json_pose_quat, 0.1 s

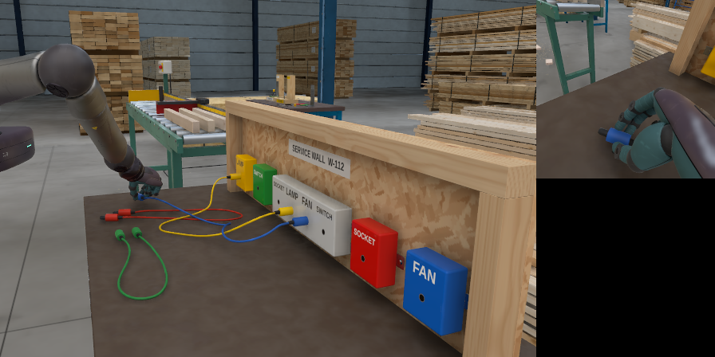R 382 281 32, -29 44 -85, 68 72 14, 13, tips 15 31 124, 24 59 125, 6 60 125, -10 40 62, -21 40 56. Base. Camera 701 -1123 412, 4 97 -23, 100 -5 0
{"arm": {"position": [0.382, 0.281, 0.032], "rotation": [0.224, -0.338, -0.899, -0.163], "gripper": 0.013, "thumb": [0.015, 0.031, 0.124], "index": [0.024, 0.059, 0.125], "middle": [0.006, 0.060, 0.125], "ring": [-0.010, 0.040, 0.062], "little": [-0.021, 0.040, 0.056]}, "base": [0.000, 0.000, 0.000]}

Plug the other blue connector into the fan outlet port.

{"arm": {"position": [0.382, 0.280, 0.088], "gripper": 0.000, "thumb": [0.017, 0.049, 0.118], "index": [0.023, 0.051, 0.122], "middle": [0.005, 0.050, 0.121], "ring": [-0.010, 0.040, 0.059], "little": [-0.021, 0.040, 0.054]}}
